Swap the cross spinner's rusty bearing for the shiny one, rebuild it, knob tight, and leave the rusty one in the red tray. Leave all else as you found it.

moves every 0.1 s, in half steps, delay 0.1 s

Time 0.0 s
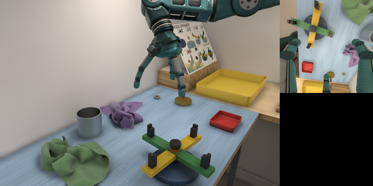C523 R519561407500600500447500585148t500416653i573542653m427542653e575500420

hold
R500494500
R500480500e500482500
R500466500e500466500
R500462500e500458500
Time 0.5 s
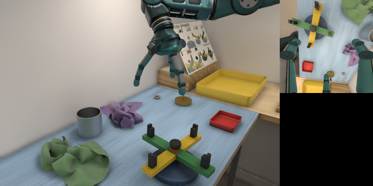C523 R519558407500600500447500585148t500416653i573542653m427542653e575499420

R502472500e500468500
Re500482500
hold
R500500500
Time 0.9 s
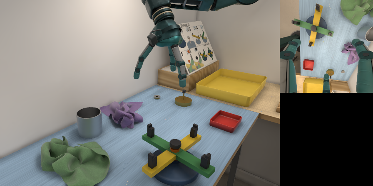C523 R519553407500600500447500585148t500416653i573542653m427542653e575492420

hold
hold
B500500501
B501500510
B503500526
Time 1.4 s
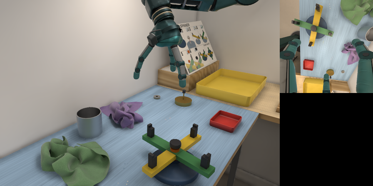C523 R519553407500600500447500585148t500416653i573542653m427542653e575492420

R500500498 B504500544
B506500558
R499502496 B507500567
R499500496 B507500571
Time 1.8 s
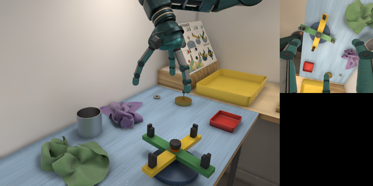C523 R518553392500600500438500578148t500416653i573542653m427542653e573493410

B507500569
B506500563
B505500552
B504500537
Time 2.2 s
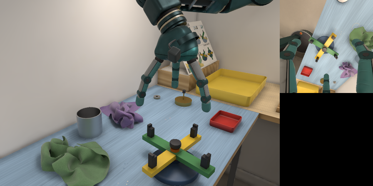C523 R521553364500600500423500564148t500416653i573542653m427542653e571492393

R499500504 B502500520
hold
hold
R502498502
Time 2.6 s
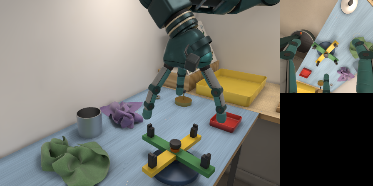C523 R523553354500600500419500559148t500416653i573542653m427542653e571492387

hold
hold
hold
R497510508504508501500t500503500i497498500m503498500
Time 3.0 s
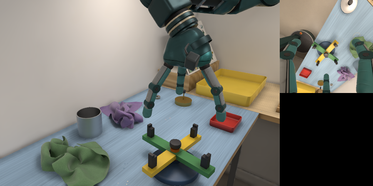C523 R523553355500600500419500559148t500416653i573542653m427542653e571493388

R494522517508520503500t500509500i493496500m507496500
R490538531512534504500t500512500i490494500m510494500
R486550541515544506500t500510500i491495500m509495500
R487562549519558507500t500507500i491495500m509495500
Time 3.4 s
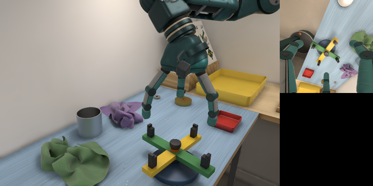C523 R522558358499600505428496569134t500425653i565538653m435538653e572498389

R491568553519568507500t500505500i491495500m509495500
R496568556515572508500t500505500i491495500m509495500
R505566553513572508500t500506500i491495500m509495500
R513562550509574507500t500507500i490495500m510495500
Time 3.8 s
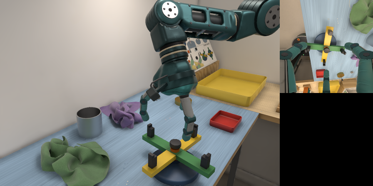C523 R520571369500598518466483593111t500433653i554531653m446531653e577512394

R516556545505572509500t500508500i490494500m510494500
R517550539501566508500t500508500i496498500m504498500
R518542531499560506500t500508500i496498500m504498500
R517532523497550506500t500508500i497498500m503498500
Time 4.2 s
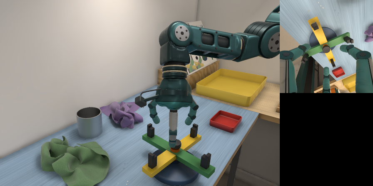C523 R523583379506598521518478596089t500443653i544525653m456525653e587527400

R514524516495540505500t500497500i498499500m502499500
R511516512495526503500t500505499i488493498m512493498
R507510509498516502500t500503500i499500500m501500500
R503506505500508502500t500505500
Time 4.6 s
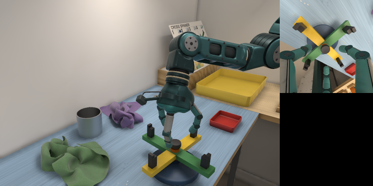C523 R526588382509598516545482588083t500446653i541524653m459524653e594534403

Rt500502500
R500500498i502501500m498501500
hold
hold
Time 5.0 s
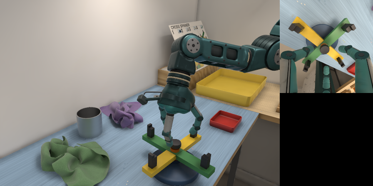C523 R527589383508598515549483585078t500452653i541523653m459523653e595535404

hold
R500514502t500506500i495497500m505497500
R500530502t500511500i490494500m510494500
R500536502t500512500i489494500m511494500
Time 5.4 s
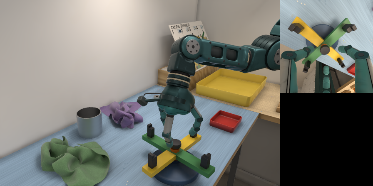C523 R527590383508598515549483585076t500454653i540523653m460523653e595535404

R500532500t500512500i489494500m511494500
R500526500t500512500i489494500m511494500
R502522500t500512500i489494500m511494500
R502516500t500502499i497498499m503498499
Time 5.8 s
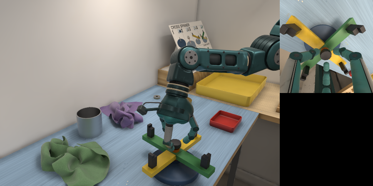C523 R527598383509598515549482585041t500472653i525514653m475514653e595535404

R500510500t500507497i490494496m510494496
R500506500500494500500t500512495i485491492m515491492
R500502500500488500500t500513495i484490492m517490492
R500502500500484500500t500513495i482490491m518490491
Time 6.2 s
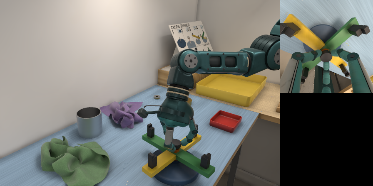C523 R527599383508598516547482587030t500477651i520512651m480512651e595535404

R500502500500476500500t500511496i485491493m516491493
R500502500500442500500t500513495i483490492m517490492
R502502500500404500500i482490491m518490491
R502502500500382498500
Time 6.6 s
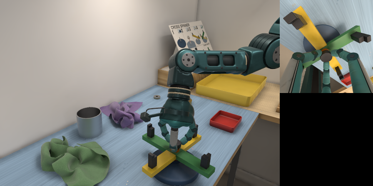C523 R527599383503598518519482597030t500477651i520511651m480512651e594534404

R502502500500378498500m518490491
R502502502500378498500
R502502502500378498500
R502502502500378498500
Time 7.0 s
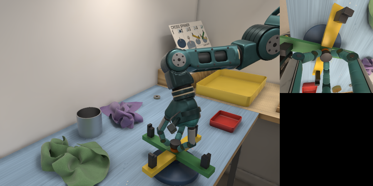C523 R527599383488598514439482577029t500477651i519511651m480512651e587528403

R501502504500380498500
R501502504500380498500
R499502504502380500500
R499502504502380500500
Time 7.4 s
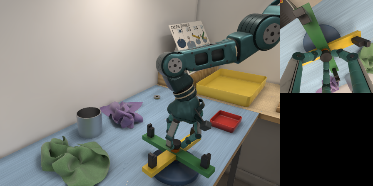C523 R527599383482598500402482503029t500477651i520511651m480512651e581520400

R499502504502380500500
R497502504502380500500
R497502504502380500500
R498502502502378500500
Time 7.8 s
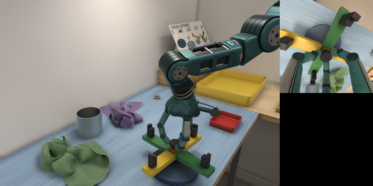C523 R527599383488598486434482428029t500477651i520511651m480511651e583521397

R498502502502380502500
R496502501502380502500
R496502501502380502500
R496502499502378502500
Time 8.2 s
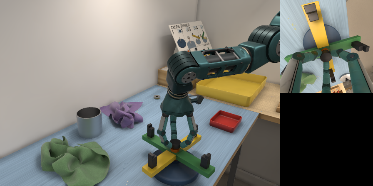C523 R527599383503598482512482402029t500477651i520511651m480512651e589528397

R496502499502378502500
R496502499500378502500
R498502500500380502500
R498502498500380502500
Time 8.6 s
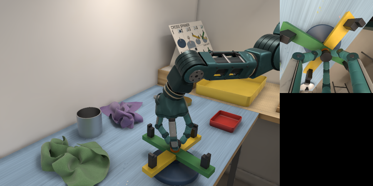C523 R527599383516598490582482446029t500477651i520511651m480512651e595534399

R498502498500386502500
R498502500498426502500
hold
hold
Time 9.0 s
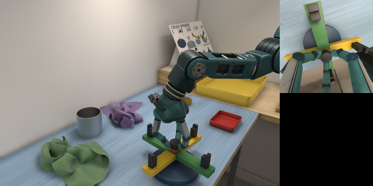C523 R527599383518598501598482506029t500477651i519511651m480512651e598537401

hold
R498500500500506500500t500507497i491495496m509495496
R498500500500514500500t500499500i499500500m501500500
R498500500500516500500i501500500m499500500
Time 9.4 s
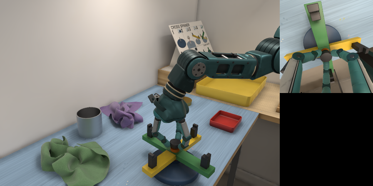C523 R527599383518598501598482504030t500476652i520511652m480512652e598537401

R498500502500524500500t500499500i501501500m499501500
R500500502500560500500t500498500i501501500m499501500
R500500502500598500500t500498500i501501500
R500500502500618500500t500498500
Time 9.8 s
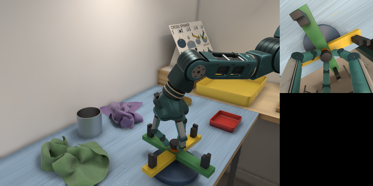C523 R527599383517598495594482472035t500474652i522513652m477513652e597537401

R502500502500622500500
R502500500502624500500t500500499
R502500500502624500500t500501500
R502500500500624500500m500500499
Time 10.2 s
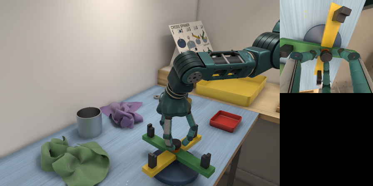C523 R527599383507598484538482409037t500473651i523513652m477513652e593532398

R502500500500622500500t500499501i502501500m499501500
R500498500500622498500
R502498500500622498500
R502498500500622500500t500499500m499501500
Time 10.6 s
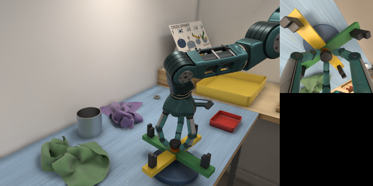C523 R527599383492598484454482413039t500472652i524514652m476514652e586525396

R502500498500622500500t500499500i501501500
R500500498500624500500
R500498498498622500500
R500500500498622500500
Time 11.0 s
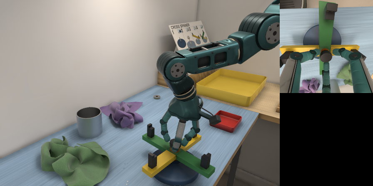C523 R527599383482598497404482481041t500471652i525514652m475514652e581520397

R500500500498624500500
R498500500498624500500
R498500500498624500500
R498500500500622500500
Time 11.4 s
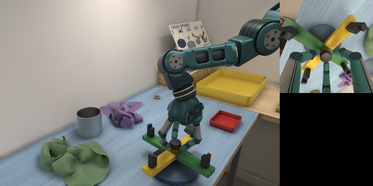C523 R527599383486598511425482563041t500471652i525515652m475514652e584524401

R498500500500622500500
R498500500500622500500
R498500500498622502500
R500502502500622502500
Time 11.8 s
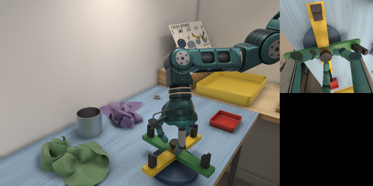C523 R527599383501598518502482598041t500471652i525515652m475514652e590531403

R500502502500622500500
R500500500500622500500
R498500500500614502500
R500500500500574502500
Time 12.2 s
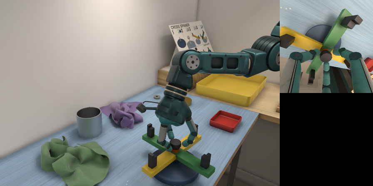C523 R527599383514598511577482561041t500471652i525515652m475514652e596536403

R500500498500528502500
hold
hold
hold
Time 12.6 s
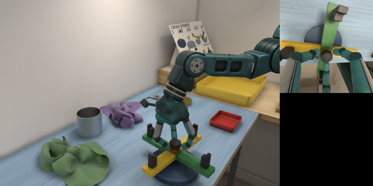C523 R527599383515599507589483543041t500471652i525515652m475514652e597537403

hold
R500500502500494500500t500504500i497498500m503498500
R500502502500488500500
R502502500500484500500t500504500i497498500m503498500
R502500500500476500500t500504500i496498500m499500500
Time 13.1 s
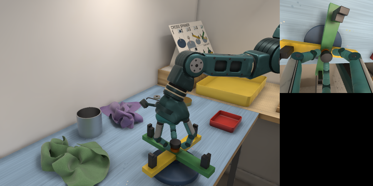C523 R527599383515599508587483546038t500473652i524514652m477514652e597537403

R502500500500440498500t500499500
R502500500500402498500i496498500
R502500498500382500500t500504499i498499499m504498499
R502498498500378500500t500509497i494496497m509495497
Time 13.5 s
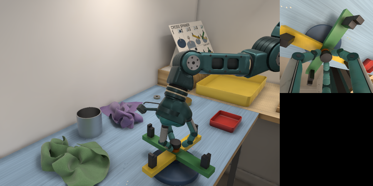C523 R527599383511598514560482578035t500474653i521512653m476514652e596536404

R504500499500376500500t500513496i489494495m513493495
R504498501498376500500i489493495
R504498503498376498500t500511496m510494496
R504498503500378498500t500510496
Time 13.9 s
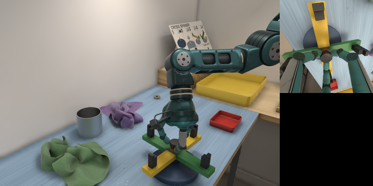C523 R527599383495598517478482596031t500476652i520511652m479512652e590531404

R504498503502378500500
R501498504500378500500
R501498504500376500500
R501498504502378500500
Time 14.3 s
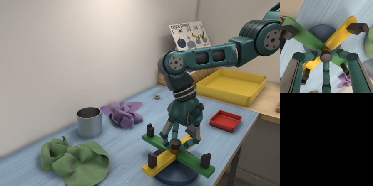C523 R527599383484598507412482543031t500476652i520511652m479512652e583523401

R499498504502378500500
R499498504502378500500
R497498504502378500500
R497498504502376500500i490493495m510493495
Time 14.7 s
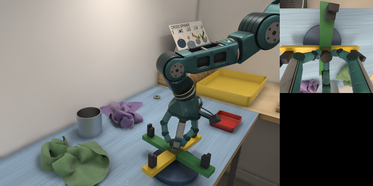C523 R527599383484598492411482459031t500476652i520511652m479512652e582520397

R495498503500376500500i490493495m510493495
R495498503500378500500i490493495m510493495
R496498501500376502500i490493495m510493496
R496498501500376502500i490492495m510493496
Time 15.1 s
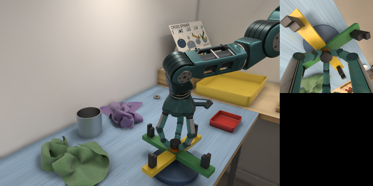C523 R527599383495598483465482408031t500476652i520512652m479512652e586525396

R496498499500378502500i490492494m510493495
R496498499500378502500i490492495m510493495
R496498497500378502500i490492495m510493495
R496498497500378502500i490492495m510493495
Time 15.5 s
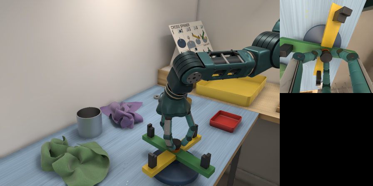C523 R527599383511598486559482421031t500476652i520511652m479512652e593533398

R498498498500376502500i490492495m510493495
R498498498498386502500i490492495m510493495
R498498498498428500500i490492495m510493495
R498498500500470500500i490492495m510493495
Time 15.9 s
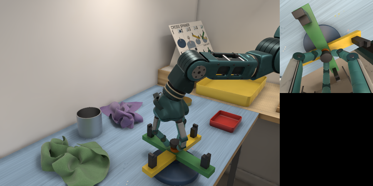C523 R527599383518598499598482494031t500476652i520512652m479512652e598537401

Ri490492495m510492495
Ri490492495m510492495
R500498500500504500500t500507497i493494496m508494496
R500496500500508500500t500502499i497498499m503498499
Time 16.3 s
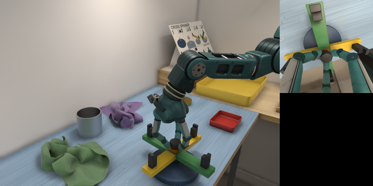C523 R527599383517598502598483507031t500477652i520512652m479512652e598537402

R498496500500514500500t500499500i501500500m499500500
R498496500500518500500t500499500i501501500m499501500
R500498500500526498500t500498500i501501500m499501500
R504500503500560498500t500497500i501501499m498501499
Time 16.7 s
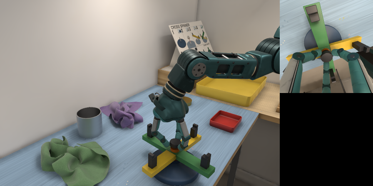C523 R526598383517599500599483500035t500476652i522513653m477513652e598537401

R504502503500598498500t500497500i502501499m498501500
R502502502500618500500m499501500
R502500502500624500500t500498500i502501500
R504500503500624498500
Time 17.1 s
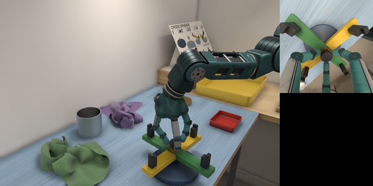C523 R527599383515598491587482453039t500472652i524514652m476514652e596535399

R502500502502624498500m499500500
R502500500502622498500
R502500500500624500500
R502500500500622500500
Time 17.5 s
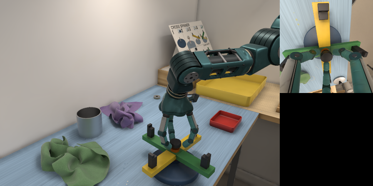C523 R527599383501598482507482402041t500471652i525514652m475514652e590529397

R502500500500622498500
R502498498500622498500
R502498500500622500500
R502498500500624500500
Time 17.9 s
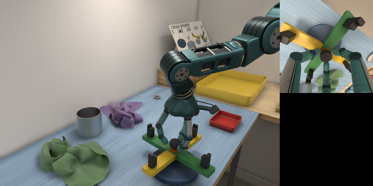C523 R527599383487598488428482433041t500471652i525514652m475515652e583521396

R500498498498622500500
R500500498498624500500
R500500500500622500500
R498500500500624500500
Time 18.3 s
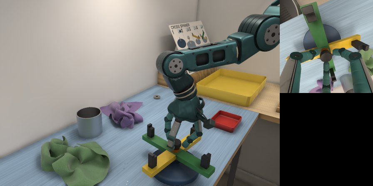C523 R527599383482598503403482513041t500471652i525514652m475515652e582521399

R498500500498622500500
R498500500498624500500
R498500500498624500500
R498500500500624500500
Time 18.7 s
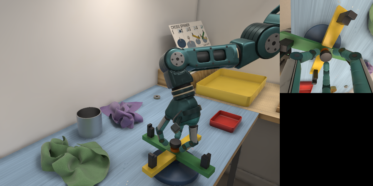C523 R527598383491598516449482584041t500471652i525514652m475515652e587527403

R498500502500622502500
R500500502500622502500
R500502500500622500500
R500502500500622500500
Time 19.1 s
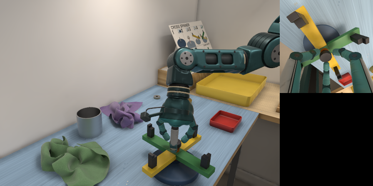C523 R527598383506598517534482592041t500471652i525514652m475515652e594534404

R498500500500614502500
R498500500500574502500
hold
hold
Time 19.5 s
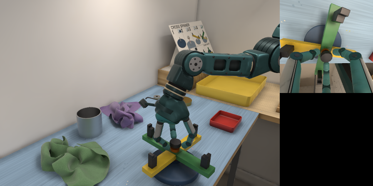C523 R527598383516598508588483545041t500471652i525514652m475515652e597537403

R502500500
Rt500503500i499499500m502499500
R502502500500494500500t500505500i497498500m504498500
R502502500500488500500
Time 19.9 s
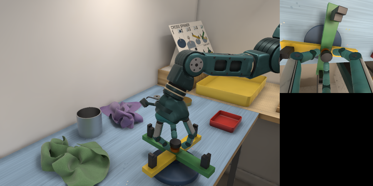C523 R527599383516598508588483544039t500473652i524514652m476514652e597537403

R502502500500484500500t500505500i497498500m504498500
R500500500500476500500t500505500i497498500m499500500
R502500500500440500500t500499500i497498500
R504500501500402498500t500503499i497498499m504498499
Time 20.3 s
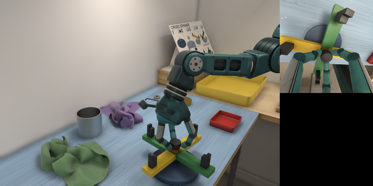C523 R527599383514598510580483557033t500477653i522512652m477513653e597537403

R504500499500382498500t500507497i493496497m509495497
R502500498500376500500t500512495i490494495m513492495
R502500500498376500500t500512495i490494495
R504500501498378500500
